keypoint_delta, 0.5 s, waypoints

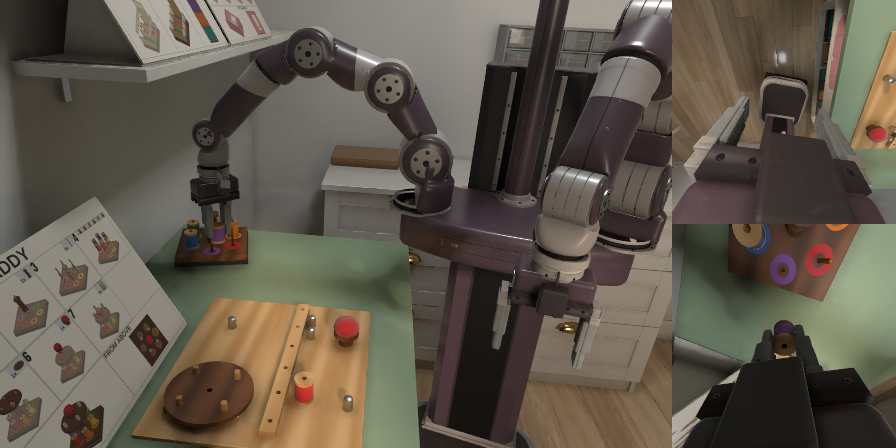R -252 478 1023, 1 100 -1, 80 0 60, 30. L 297 422 558, 0 100 0, -93 0 36, 94. Base. Camera 1377, 2 41 91, 100 -4 0

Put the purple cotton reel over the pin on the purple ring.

R465501563506500513494499494 L500500500
